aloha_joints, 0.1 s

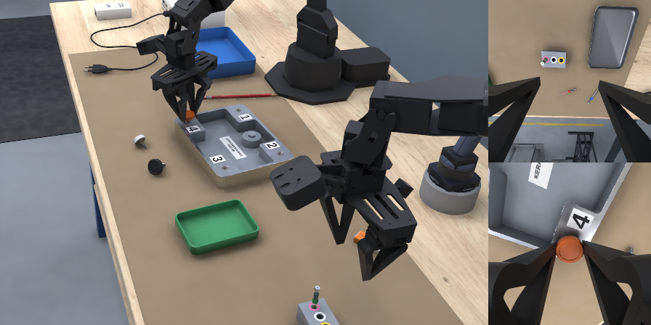R joints 22 11 110 0 59 79, 402 -327 902, -1 0 -100, 83 55 -1, 29. L joints 39 2 96 -3 82 40, 354 245 1031, 4 3 -100, -1 100 3, 66. Camera 686 709 1552, -30 -76 -58, -94 33 5
[0.681, 0.038, 1.670, -0.051, 1.424, 0.694, 1.00, 0.391, 0.192, 1.923, 0.008, 1.034, 1.372, 0.43]

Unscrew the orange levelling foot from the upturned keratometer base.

[0.681, 0.038, 1.670, -0.051, 1.424, 0.694, 1.00, 0.392, 0.192, 1.923, 0.007, 1.032, 0.920, 0.28]
